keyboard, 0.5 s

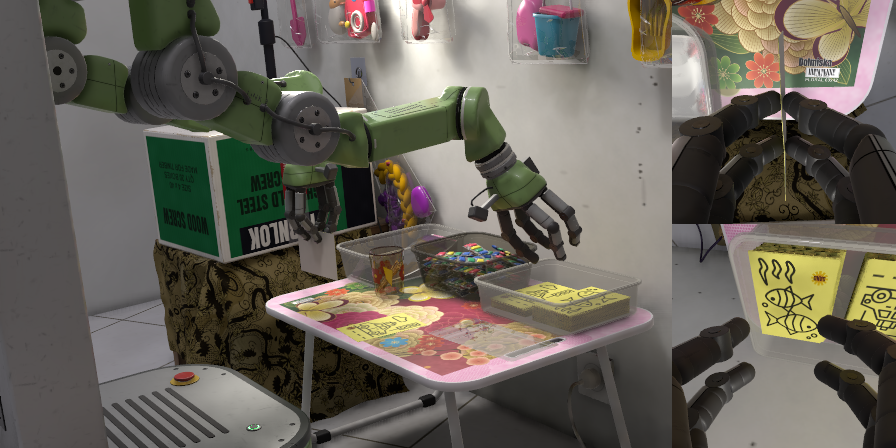R 295 401 1527, 48 88 5, -50 23 84, 45, tips 18 -30 147, 18 31 147, -18 30 146, -18 -30 147. L -80 410 1829, 0 100 0, -86 0 -51, 0, tips 18 6 148, 18 -9 149, -18 -6 149, -18 9 149. Camera 822, -2 21 98, 99 10 0

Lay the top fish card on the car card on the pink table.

R> d27 f29 w3 e1 z9 thumb 0 -6 0 index 0 6 0 middle 0 5 0 ring 0 -5 0
